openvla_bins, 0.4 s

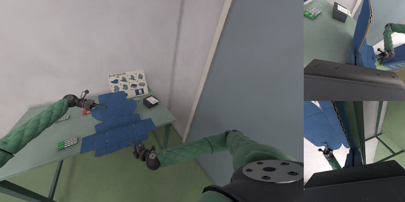R -144 301 706, -73 -18 66, 10 92 37, 3. L -366 45 774, 87 22 43, 38 26 -89, 3. Base. Camera 1528, 0 -81 -58

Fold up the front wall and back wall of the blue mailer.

127 123 126 107 134 121 0 145 147 90 183 115 147 0 128 128 128
